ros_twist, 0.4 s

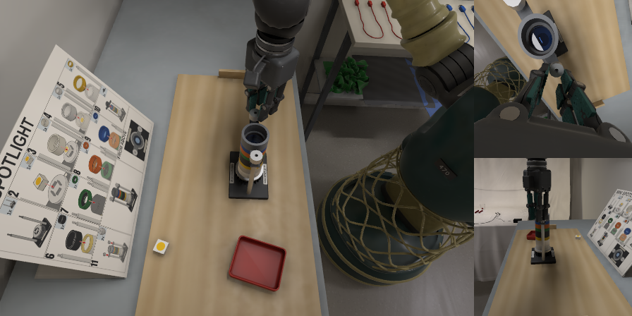R 660 -252 210, 0 0 -100, 32 -95 0, 24. Camera 895 86 655, -25 -46 -85, -91 41 5

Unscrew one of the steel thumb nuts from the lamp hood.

twist: {linear: {x: 0.027, y: -0.028, z: 0.000}, angular: {x: 0.00, y: 0.00, z: 1.96}}
gripper: {position: 0.014}
